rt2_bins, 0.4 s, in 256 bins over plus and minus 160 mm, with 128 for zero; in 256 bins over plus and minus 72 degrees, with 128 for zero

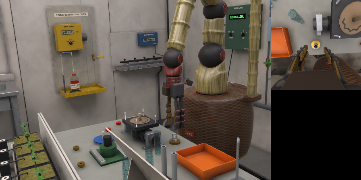R 371 62 98, 0 0 -100, -21 -98 0, 63. Camera 1183 867 513, -59 -78 -23, -79 61 -5

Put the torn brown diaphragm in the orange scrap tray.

0 147 90 177 127 128 128 193
